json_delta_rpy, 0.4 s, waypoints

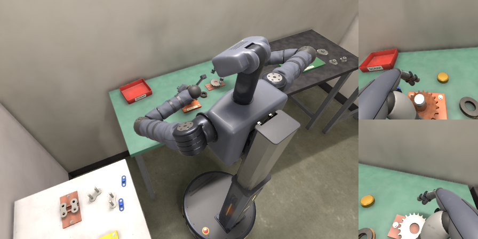R 506 -339 79, 14 49 -86, 96 -28 0, 96, tips 15 -9 124, 24 103 125, 6 103 126, -10 40 66, -21 39 60. L 478 -85 90, 15 -42 -90, -97 -24 -5, 93, tips 15 7 125, 24 -101 126, 6 -101 125, -9 -40 66, -21 -39 60. Base. Camera -281 502 1031, 52 -35 -78, -58 -81 -3

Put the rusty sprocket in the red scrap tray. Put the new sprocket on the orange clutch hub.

{"right": {"position": {"x": -0.1, "y": 0.2, "z": 0.3}, "index": {"index_x": 0.1, "index_y": 0.2, "index_z": -0.1}, "middle": {"middle_x": -0.1, "middle_y": 0.8, "middle_z": -0.3}, "ring": {"ring_x": 0.0, "ring_y": 0.5, "ring_z": -0.8}, "little": {"little_x": 0.8, "little_y": -0.2, "little_z": -0.9}}, "left": {"position": {"x": 0.1, "y": -0.2, "z": -0.4}, "rotation": {"roll": -5.7, "pitch": 2.0, "yaw": 12.8}, "thumb": {"thumb_x": 0.1, "thumb_y": 0.1, "thumb_z": 0.1}, "index": {"index_x": -0.1, "index_y": 0.1, "index_z": 0.0}, "middle": {"middle_x": 0.0, "middle_y": -0.2, "middle_z": 0.0}, "ring": {"ring_x": 0.0, "ring_y": 0.5, "ring_z": -0.8}, "little": {"little_x": 0.2, "little_y": 0.0, "little_z": 0.1}}}
